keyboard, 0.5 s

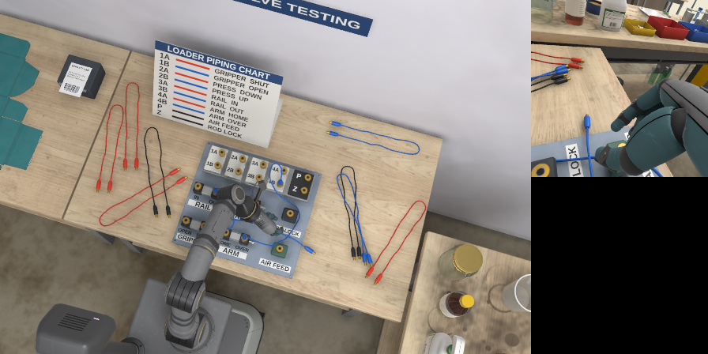R 68 1811 398, 41 88 23, 49 -1 -87, 12, tips 13 22 104, 13 57 106, 5 37 63. Base. Camera 1957, 2 96 29, 100 -2 0

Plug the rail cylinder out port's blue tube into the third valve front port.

> d47 f35 s33 i2 e30 l11
